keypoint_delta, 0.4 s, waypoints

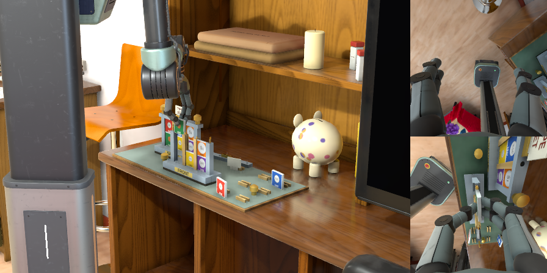R -81 567 2040, 7 100 6, 74 -9 67, 0, tips 0 -8 144, 12 9 146, -12 9 146. L -499 457 2286, 0 100 0, 100 0 -7, 126, tips 0 75 145, 12 -74 147, -12 -74 147. Base. Camera 741, 0 29 96, 100 0 0

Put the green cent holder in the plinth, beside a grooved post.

R501535500502500503496501497t500526484i500478488m500477488 L500500500 B500500500
